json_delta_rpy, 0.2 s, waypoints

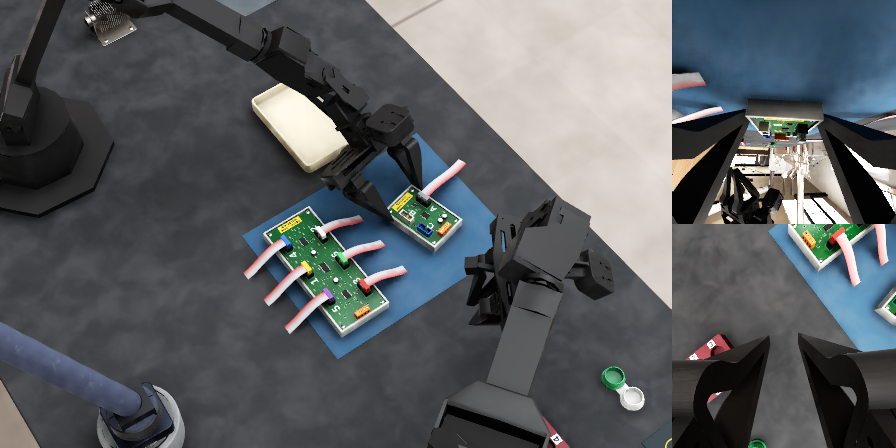R 414 -111 86, -34 18 -92, 51 86 -2, 26. L 453 110 20, 21 -69 -70, 96 29 0, 59. Camera -41 -591 1293, 26 47 -84, 85 -52 -3

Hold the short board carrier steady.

{"right": {"position": {"x": -0.2, "y": 3.4, "z": -2.4}, "rotation": {"roll": 0.2, "pitch": -0.1, "yaw": 0.6}}, "left": {"position": {"x": 5.2, "y": -25.0, "z": 0.1}, "rotation": {"roll": 0.0, "pitch": 0.3, "yaw": -7.5}, "grip": 0.75}}
